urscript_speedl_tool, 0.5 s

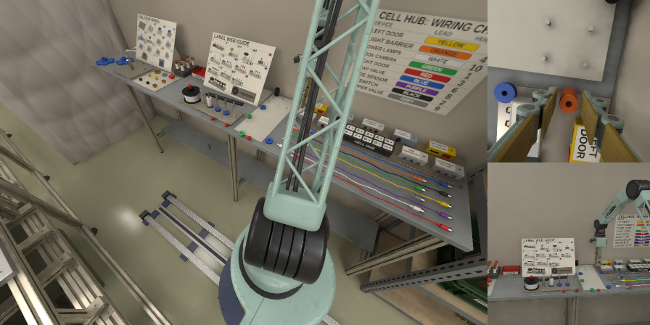R 315 562 892, 0 100 0, 58 -1 82, 39. Base. Camera 612, 0 77 63, 100 0 0

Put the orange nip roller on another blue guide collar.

speedl(in_tool([0.000, 0.000, -0.006, 0.00, 0.00, 0.00]), a=5)
rq_move(231)
set_base([0.000, 0.000, 0.000])
